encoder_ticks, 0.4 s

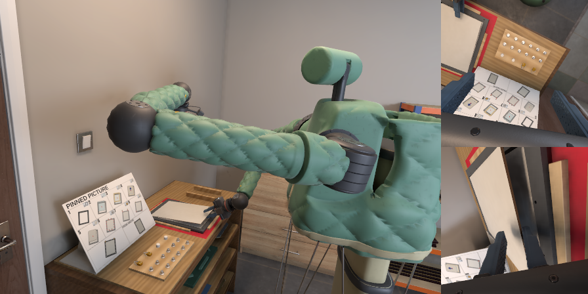R joints 44 72 -100 129 -24 -70 21, 544 -380 61, 83 -15 -53, -52 10 -85, 24. L joints 99 21 -85 110 -79 95 -91, 633 -97 511, 0 0 -100, 0 100 0, 110. Torso joints 858. Base. Camera 317 983 794, 13 -96 -25, -99 -15 6
2553,2862,908,3516,1776,1253,2292,24,3178,2289,1081,3297,1146,3127,1017,110,858,0,0,2048

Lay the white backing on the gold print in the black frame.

2625,2876,903,3522,2025,1326,2189,24,3178,2290,1081,3297,1146,3127,1017,110,858,0,0,2048
